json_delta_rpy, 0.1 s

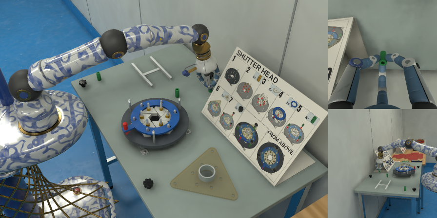R 747 0 65, 21 -6 -98, 36 93 2, 12, tips 0 -13 146, 14 8 146, -11 6 146. Base. Camera 278 -1025 994, 18 70 -69, 96 -29 -4

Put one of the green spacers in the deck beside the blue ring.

{"arm": {"position": {"x": -19.6, "y": -0.6, "z": 13.1}, "rotation": {"roll": 0.5, "pitch": 0.4, "yaw": 0.0}, "grip": 0.00}}
